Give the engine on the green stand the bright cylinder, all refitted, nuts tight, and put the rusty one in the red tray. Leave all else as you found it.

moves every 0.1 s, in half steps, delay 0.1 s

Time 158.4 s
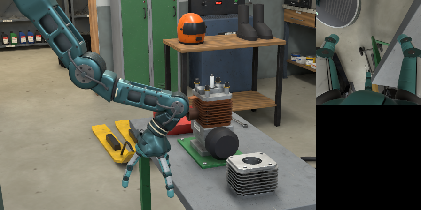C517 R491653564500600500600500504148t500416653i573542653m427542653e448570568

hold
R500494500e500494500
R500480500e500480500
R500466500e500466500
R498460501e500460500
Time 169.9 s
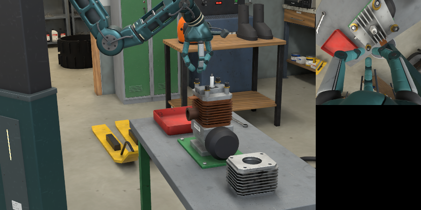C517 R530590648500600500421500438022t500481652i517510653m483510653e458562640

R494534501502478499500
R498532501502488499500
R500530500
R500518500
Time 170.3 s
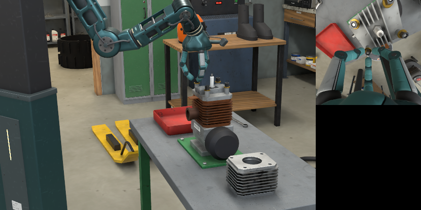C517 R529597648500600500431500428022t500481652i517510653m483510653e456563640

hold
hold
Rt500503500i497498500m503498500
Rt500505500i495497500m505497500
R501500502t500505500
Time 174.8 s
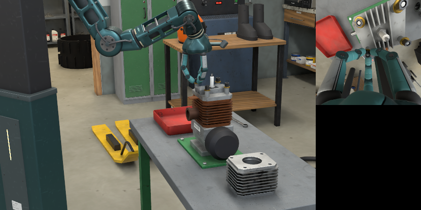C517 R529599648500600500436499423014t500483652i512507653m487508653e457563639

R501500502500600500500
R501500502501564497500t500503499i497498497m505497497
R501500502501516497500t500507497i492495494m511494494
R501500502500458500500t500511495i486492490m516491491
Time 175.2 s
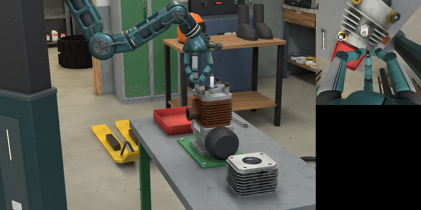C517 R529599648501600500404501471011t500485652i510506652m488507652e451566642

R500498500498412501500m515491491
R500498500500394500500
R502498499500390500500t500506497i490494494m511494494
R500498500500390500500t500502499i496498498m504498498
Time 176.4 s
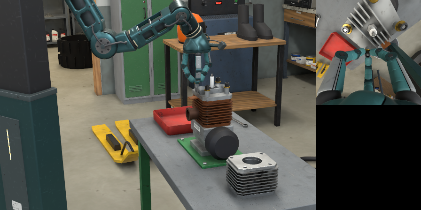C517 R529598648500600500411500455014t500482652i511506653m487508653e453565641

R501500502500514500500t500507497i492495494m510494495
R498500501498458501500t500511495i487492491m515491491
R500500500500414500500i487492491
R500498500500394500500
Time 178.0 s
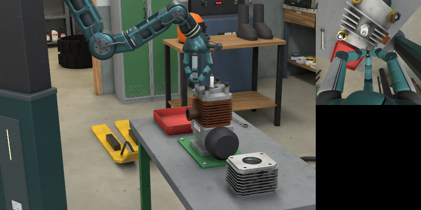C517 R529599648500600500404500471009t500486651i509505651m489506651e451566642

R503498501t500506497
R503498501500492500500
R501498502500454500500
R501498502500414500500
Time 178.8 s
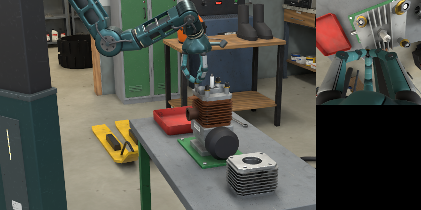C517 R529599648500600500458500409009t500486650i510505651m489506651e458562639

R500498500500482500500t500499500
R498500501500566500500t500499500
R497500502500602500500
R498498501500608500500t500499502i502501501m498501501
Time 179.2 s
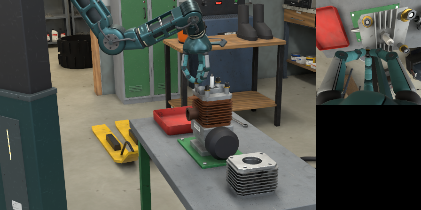C517 R529599649500600500453500412012t500484651i511506651m487507651e460561638

R498500501500610500500t500501502
R500502500499602498500
R501500502499564498500t500505500
R501498502499516498500t500505500
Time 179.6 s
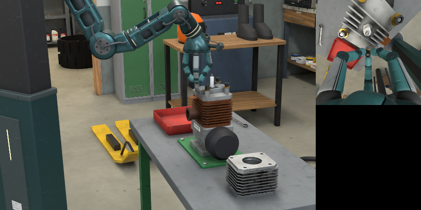C517 R529598649500600500405500468014t500485653i512507652m486508652e452565642

R499500498500458500500t500505500
R499502498500412500500t500502499i496498499m503498499
R499502498500394500500t500505496i492496496m507496496
R497500499500390500500t500507495i491495495m509495495
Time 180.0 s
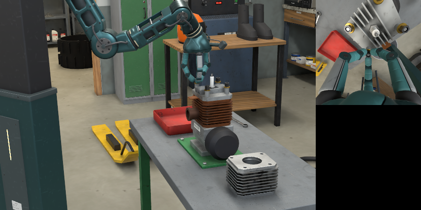C517 R529598649500600500425500434012t500487653i512507652m487508652e453565641

R499500498500390500500t500504497i495497497m506497497
R500498500501406502500t500499499i501501499m500500499
R499498498501482502500t500495500i505503501m497502501
R499498498500564500500t500495501i505503501m496502502
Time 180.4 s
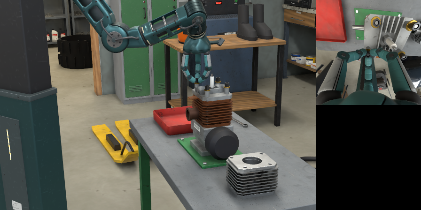C517 R529598649500600500485500401012t500485652i512507651m487507651e463559638

R498500501500602500500
R498500504500608500500t500502501i498499501m501499501
R498500501499608498500t500505500i496498500m505497500
R501500502499600498500t500506500i495497500
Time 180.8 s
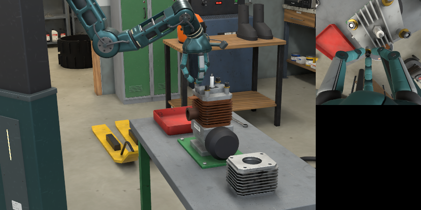C517 R529598649499600500422499438018t500483653i515508653m485509653e455564640

R501500502502564499500t500501500i495497500m505497500
R500498500500516500500i495497500m501500499
R499500498500458500500t500505498i496497497m505497497
R500500500500412500500t500509496i492495494m510494494
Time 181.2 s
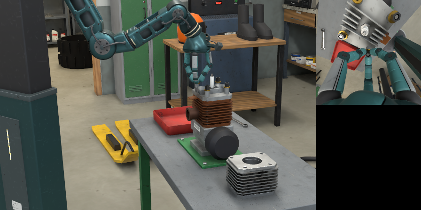C517 R529598649500600500406500466012t500485653i511506654m488507653e451566642

R500500500500394500500t500511495i489494493m513492493
R500500500500390500500t500508496i491495495m510494495
R500498500500390500500t500502499i497498499m503498499
R500498500502406499500t500499500i501500500m499501500
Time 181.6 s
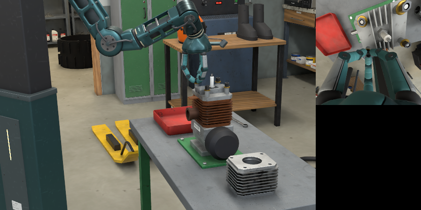C517 R529598649500600499458499409009t500487653i511506652m489506653e458562639

R502500499503484501500t500498500i501501500m498501500
R500500500501566502500t500497500i502501500m498501500
R498500501498602501500t500497500i503501500m498501500
R498498501499608498500t500504500i497498500m504498500
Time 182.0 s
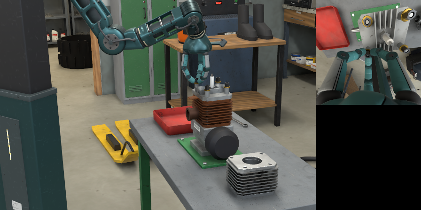C517 R529598648499600500453500412014t500484653i512507653m487508653e460561638

R498500501499608498500t500506500i495497500m505497500
R500500500500600500500t500506500m506497500
R501500502500562500500t500504498i496498498m505497497
R501500502499516498500t500508495i491495494m511494493
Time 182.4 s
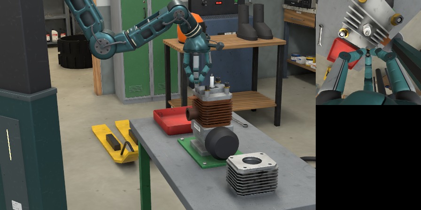C517 R529598649500600500405500467010t500486654i511506654m488507655e452565642

R500500500500460500500t500511493i485491490m516491489
R500500500500414500500t500512493i484491489m517491489
R500498500500394500500t500511494i485491490
R500498500500390500500t500508496i489494493m512493493
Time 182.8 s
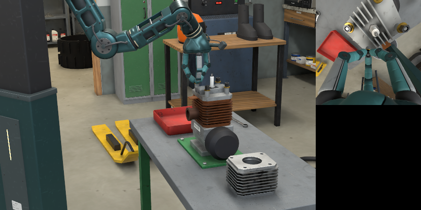C517 R529599649500600499425500434008t500487652i510506652m489506653e453565641

R502498499502390499500t500503499i496498498m504498498
R500498500503406501500t500499500i501500500m499500500
R500498500500482500500t500499500m499501500
R500498500500566500500t500498500i501501500m499501500
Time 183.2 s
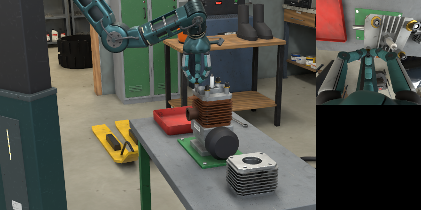C517 R529598649500600500485500401011t500486653i512507653m488507653e463559637

R497498499500602500500t500498500i502501500m499501500
R497500499500608500500t500501500i497498500m502499499
R500500500500608500500t500501500i495497500
R501500502500602500500
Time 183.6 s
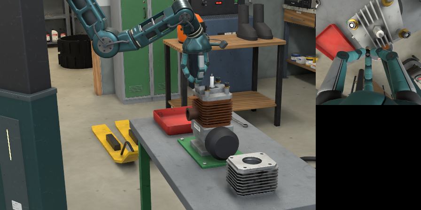C517 R529598648499600500422500438013t500484653i512507653m487507653e455564640

R501500502499562498500t500505498i495497497m507496497
R501500502499514498500t500509496i490494493m512493494
R501500502500458500500t500512494i485492489m516490490
R500500500500414500500t500507496i490494493m511494493
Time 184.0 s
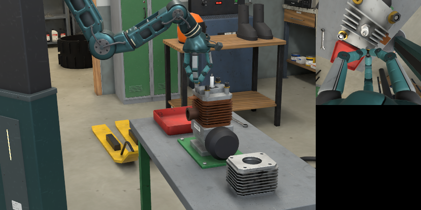C517 R529598649500600500406500465009t500487652i510506653m489507653e451566642

R500500500500394500500m511494493
R500498500500392500500t500506497i492495495m509495495
R500498500500392500500t500502500i497498499m503498499
R500498500500406500500t500499500i501500500m500500501
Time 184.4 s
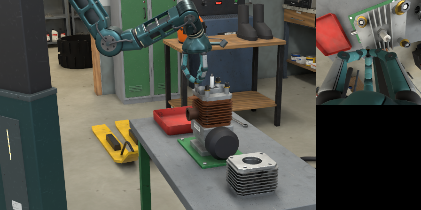C517 R529598649500600499458500409009t500487652i510506652m489506652e458562639

R500498500501482502500t500499500m499501500
R500500500501564502500t500498499i501501499m499501499
R498500501500602500500t500498500i502501500m498501499
R498500501499610498500t500499500i498499500m501500500
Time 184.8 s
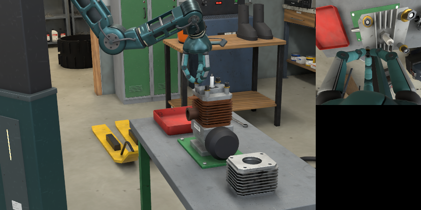C517 R529598649499600500454500411013t500484652i511507652m487508652e460561638

R498500501499610498500t500499500i496498500m500500501
R500500500499600498500
R501500502501562497500t500503499i495497497m505497497
Rt500508497i491495494m511494494
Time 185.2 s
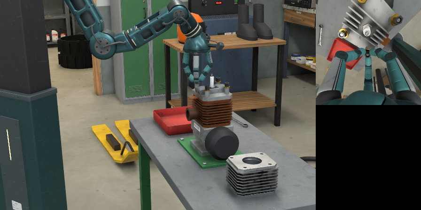C517 R529598648500600500405500467013t500483652i510506653m486508653e452565642

R501500502500504500500t500511495i486492490m515491491
hold
Rt500504498i491495495m509495495
R501498502500492500500t500506497i489494493m511494493
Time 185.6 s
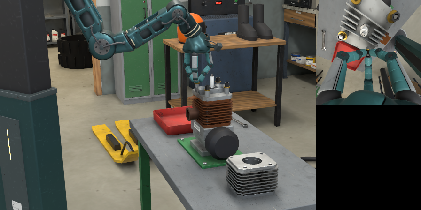C517 R529598649500600500404500472008t500487651i510505652m489507652e451566643

R500498500498454501500t500507497i487493492m513493492
R500498500498414501500t500508496i486492491
R500498500500394500500
R500498500502390499500t500506497i490494494m510495494
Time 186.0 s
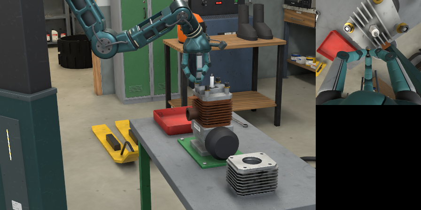C517 R529598649500600499425499434008t500487651i510506652m489506651e453565641

R500498500502392499500t500502499i496498498m503498498
R500498500501406502500t500499500i501500500m499500500
R500498500501484502500t500499500i501501500
R498498501500566500500t500498500i501501500m499501500
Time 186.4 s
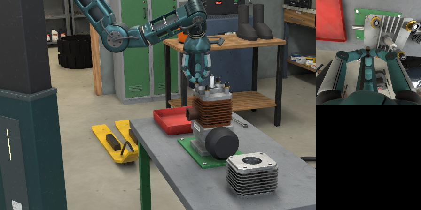C517 R529598649500600500485500401011t500486651i511506652m487507652e463559638

R497498499500602500500
R497500499500610500500t500497501i498499500m499501500
R498500501499610498500t500502500i495497498m504497498
R501500502499600498500t500507497i490494494m510494495
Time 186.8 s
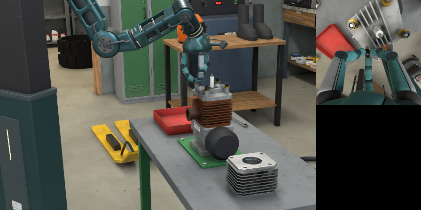C517 R529598648499600500421500438014t500483652i511506652m486508652e455564640

R502500503499562498500t500511495i486492491m514492492
R501500502499516498500
R501498502500458500500t500507497
R501498502500412500500
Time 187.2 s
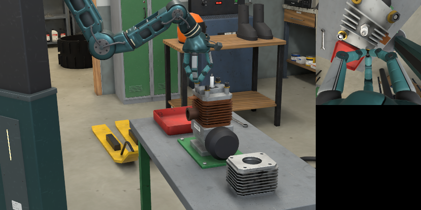C517 R529598648500600500406500466008t500486651i509505651m489506651e451566643

R501500502500394500500t500506497i489494493m511494494
R501500502500390500500t500505498i491495495m509495496
R501498502501390502500t500502499i497498498m503498498
R501498502501406502500t500499500i501500500m499500500
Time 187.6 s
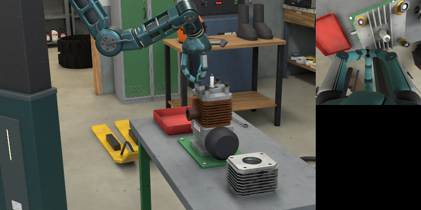C517 R529598648500600499458500409009t500486651i509505651m489506651e458562639

R500500500502484499500t500499500
R498500501500564500500t500499500i501500500m499500500
R497500502500602500500
R498498501500610500500t500499501i499500500
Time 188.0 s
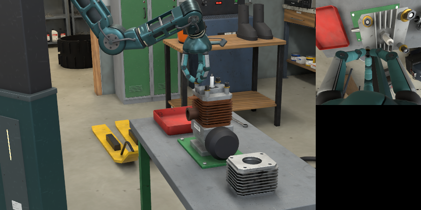C517 R529598649500600500454500411013t500484651i511506652m487507651e460561638

R500500500500610500500t500504499i493496497m506496497
R501500502499602498500t500509496i487492493m512493494
R501500502499562498500t500510495i486492492m513493493
R503498501499516498500t500508496
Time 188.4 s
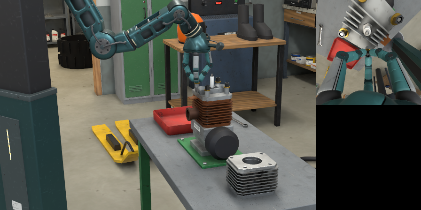C517 R529598649500600501405500467009t500486651i510506651m489506651e452565642

R502498499499460498500
R502500499499414498500
R503500501500394500500
R501498502500390500500t500505497i490495494m509495495
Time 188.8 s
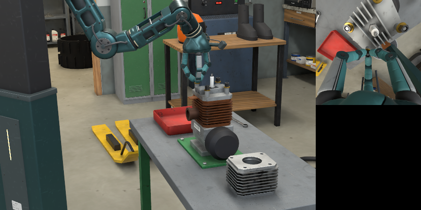C517 R529598649500600500425500434009t500486651i510506651m489506651e453565641

R500498500500390500500t500502499i497498498m503498498
R501498502500406500500t500499500i501500500m499500500
R501500502502484499500t500499500m499501500
R500500500500564500500t500499500i501500500
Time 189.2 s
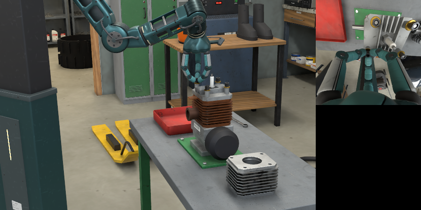C517 R529598649500600500484500401012t500485651i511506652m487507651e463559638

R497500499501602502500
R498498501500608500500t500500502i499499501m497501502
R498500501499608498500t500498501i499500500m498501501
R501500502499600498500t500503499i494497497m505497498
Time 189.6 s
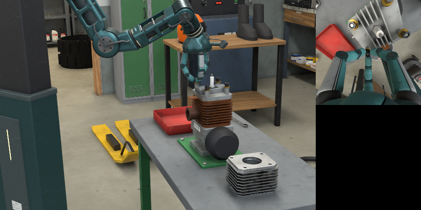C517 R529598648500600500422500438014t500484652i512507653m486508652e455564640

R501500502500562500500t500507496i489493493m511494494
R501500502500516500500t500510495i486492491m513492492
R500500500500458500500t500507496
R500498500500412500500t500505497i489494493m510494494
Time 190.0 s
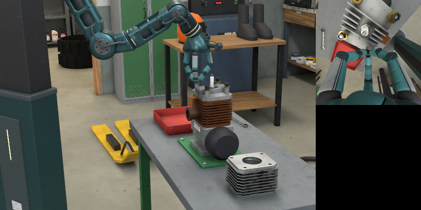C517 R529598649500600500406500466009t500487650i510506651m489506650e451566642

R500498500500394500500t500506497i489493493
R500498500500392500500t500505498i491495495m508495496
R500498500502390499500t500502499i497498498m503498498
R500498500502406499500t500499500i501500500m499500500
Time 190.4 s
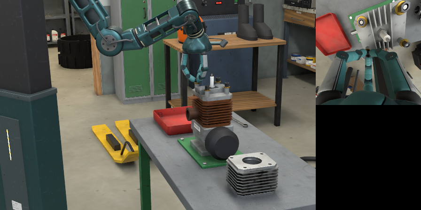C517 R529598649500600499458499409009t500486650i510506651m489507651e458562639

R500498500500484500500
R500500500500566500500
R498500501500602500500
R498498501500608500500t500496502i502501501m498501501
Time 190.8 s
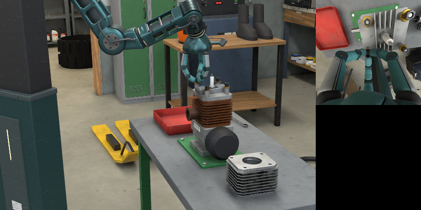C517 R529598648500600500453500412012t500485651i511506651m487507651e460561638

R498500501500608500500t500501500i496498498m503498499
R500500500499600498500t500506497i490494494m509495495
R501500502499562498500t500510496i486492492m513493493
R501498502499516498500
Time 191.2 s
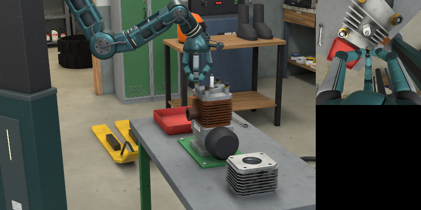C517 R529598648500600500406500467010t500486650i510506651m488507651e452565642

R501498502500458500500
R501500502500414500500
R501500502500394500500t500506497i489494494m509495495
R500500500500390500500t500504498i491495496m508496496
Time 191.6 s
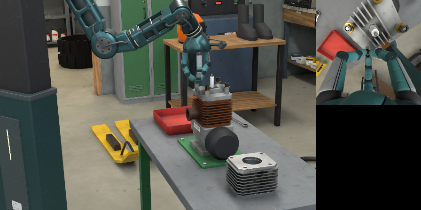C517 R529598648500600500425500434009t500486651i510506651m489507650e453565641

R500500500500392500500t500502500i497498499m503498499
R501498502502406499500t500499500i501500500m499500500
R500500500503482501500
R498500501501566502500i500500499
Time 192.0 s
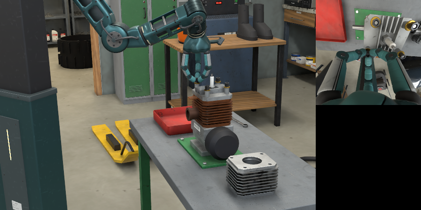C517 R529598649501600500485500401012t500485651i511506652m487507651e463559637

R498500501498604501500
R498498501499610498500t500497501i502501501m499500501
R498500501499608498500m499501502
R501500502500600500500t500502499i496498498m503498499
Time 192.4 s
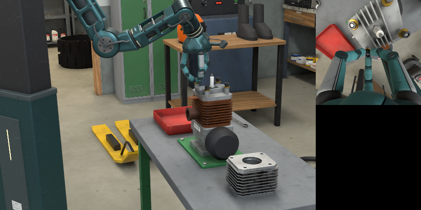C517 R529598649500600500422500438015t500483652i512507652m487508651e455564640

R503500501499562498500t500508497i490494495m509495495
R503500501499522498500t500511495i486492492m513493492
hold
Rt500507497
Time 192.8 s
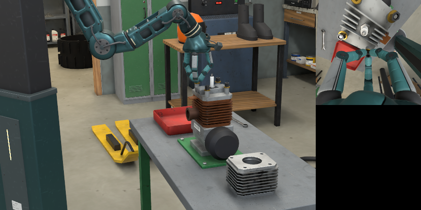C517 R529598649500600500404500472009t500487650i510506651m489507651e451566643

R500498500500492500500t500503499i492496496m507496496
R500498500500454500500
R500498500500414500500
R500498500500396500500t500505498
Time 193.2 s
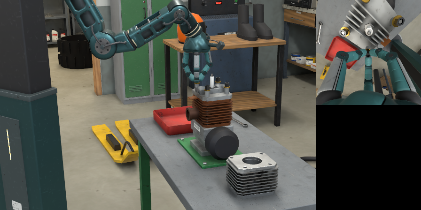C517 R529598649500600500414500450009t500486651i510506651m489507651e452565642

R500500500500392500500t500504498i493496496m506497497
R500500500500390500500t500501499i498499499m502499499
R500498500503406501500t500499500i501500500m499500500
R500498500503484501500t500499500m499501500
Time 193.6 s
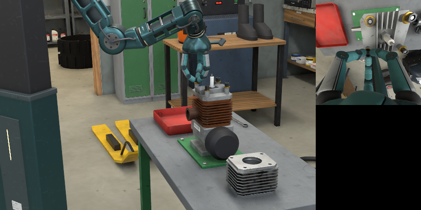C517 R529598649500600499477500403011t500486651i511506651m488507651e461561638

R500500500500566500500t500499500
R498500501498602501500
R498498501500608500500t500499501i500500501m497502501
R498500501499608498500t500498501i501500500m498501501
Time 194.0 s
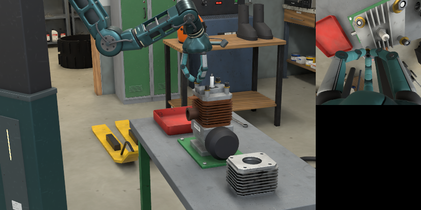C517 R529598649499600500436499423013t500484651i512507652m487508651e458562639

R500500500499600498500t500502499i495497497m504497498
R503500501499562498500t500508497i489493494m511493495
R501500502499516498500t500510496i487492493m514492493
R500500500500458500500i488493493
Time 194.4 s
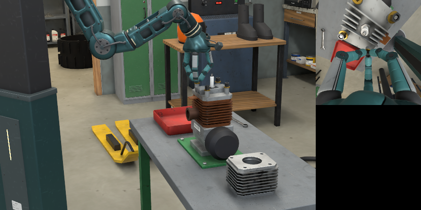C517 R529598649500600500404500471009t500487650i510506651m488507651e451566642

R500500500500414500500
R500500500500394500500m511494494
R500500500500390500500t500505498i491495495m508495496
R500500500501390502500t500502499i497498498m503498498
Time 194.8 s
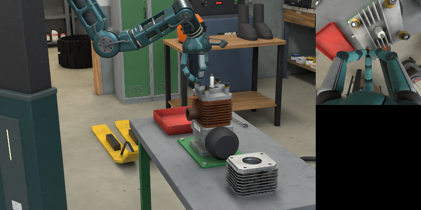C517 R529598648500600500440500420008t500486651i510506651m489506651e455564640

R500500500501406502500t500499500i501500500m499500500
R500500500502484499500t500499500m499501500
R498500501500566500500t500499500
R498500501500602500500
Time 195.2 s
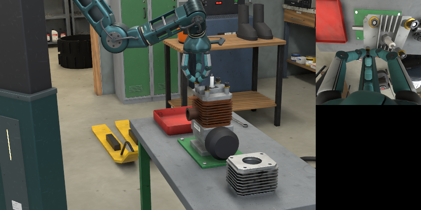C517 R529598648500600500472500404012t500485651i511506651m487507651e463559638

R498498501500608500500t500497501i502501501m500500501
R498500501500608500500t500498501m499501501
R501500502499602498500t500504499i495497498m504498498
R503498501499564498500t500509496i489493494m510494494
